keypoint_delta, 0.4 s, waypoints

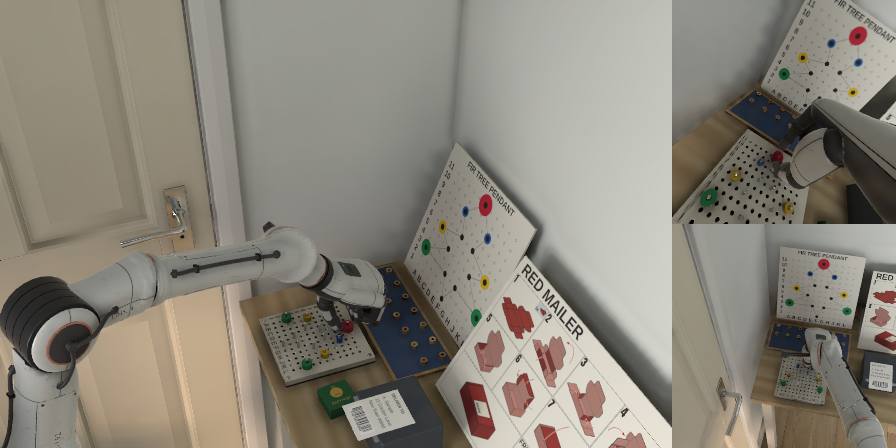R 2 1125 1156, -5 99 12, 91 0 41, 12, tips 20 42 177, 22 89 179, 9 62 97, -15 59 86, -31 57 78. Base. Camera 1169, -1 61 79, 100 2 0

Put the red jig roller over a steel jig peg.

R497467502496502491511501498t501493500i500508500m500500506r500499505l501499504 B500500500
